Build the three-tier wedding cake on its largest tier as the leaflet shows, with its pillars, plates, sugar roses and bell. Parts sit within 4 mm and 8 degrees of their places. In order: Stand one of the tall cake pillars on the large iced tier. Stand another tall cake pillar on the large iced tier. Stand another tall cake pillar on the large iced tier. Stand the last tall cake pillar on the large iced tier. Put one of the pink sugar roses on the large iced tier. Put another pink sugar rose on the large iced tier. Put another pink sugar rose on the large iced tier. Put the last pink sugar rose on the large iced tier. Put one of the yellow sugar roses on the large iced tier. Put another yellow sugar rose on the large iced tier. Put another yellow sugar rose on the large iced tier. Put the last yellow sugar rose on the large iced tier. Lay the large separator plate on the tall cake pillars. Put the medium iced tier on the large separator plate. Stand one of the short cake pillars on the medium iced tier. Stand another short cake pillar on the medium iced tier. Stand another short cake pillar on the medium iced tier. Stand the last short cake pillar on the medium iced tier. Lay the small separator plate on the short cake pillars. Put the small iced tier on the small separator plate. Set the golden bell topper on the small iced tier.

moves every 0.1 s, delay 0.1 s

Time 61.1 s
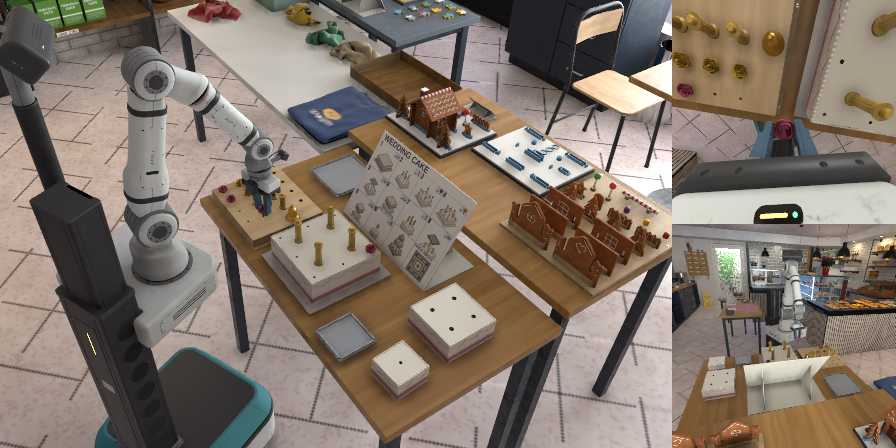C541 R448797603499600501574501433029e394669569

R533490454
R533490454
R533491453
R534491453
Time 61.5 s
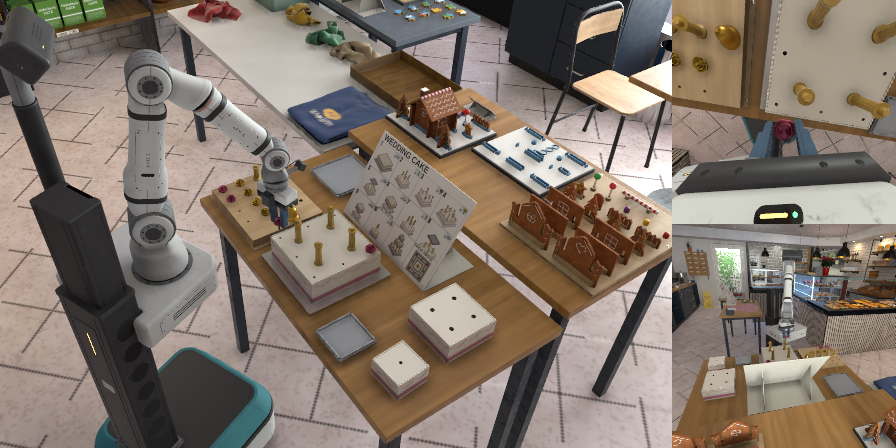C541 R461792584500600501574501433029e396669565

R534491454
R534493454
R532498454499500500500
R528506460
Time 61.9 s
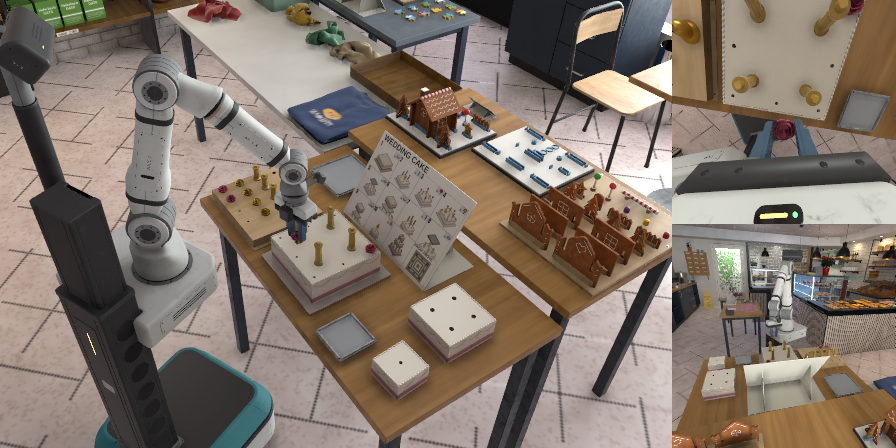C541 R475788564500600501574501433029e403671561

R523514469
R514521483
R505523494
R501517500
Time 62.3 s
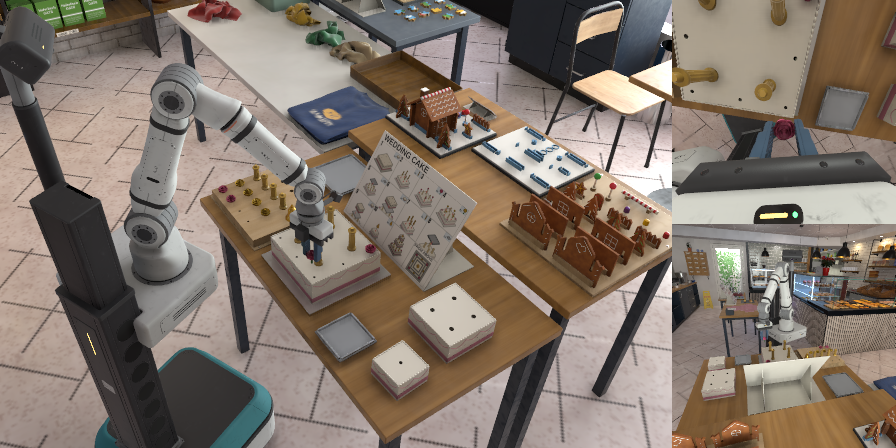C541 R484793551500600501574501433029e413674558

R500509500
hold
hold
hold
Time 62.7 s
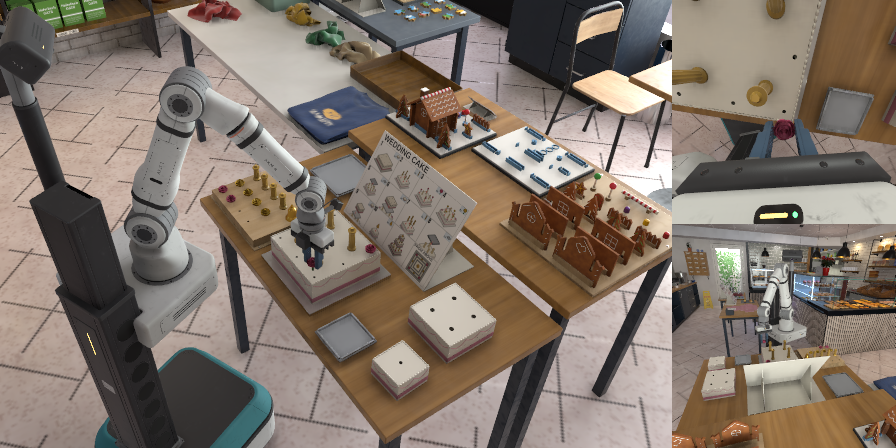C541 R484798551500600500574500433029e417675557

R501505501
R502510501
R502515501
R501516500
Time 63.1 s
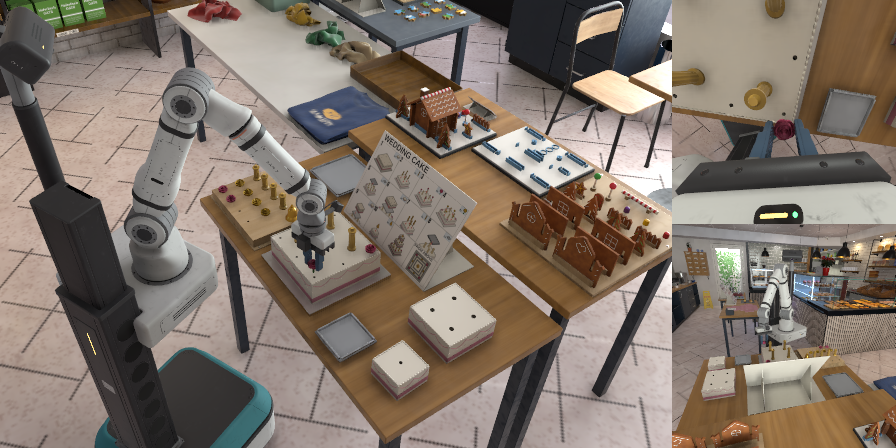C541 R484801551500600500574500433029e418676557

R501517500
R500518500
R500516501
R500513500
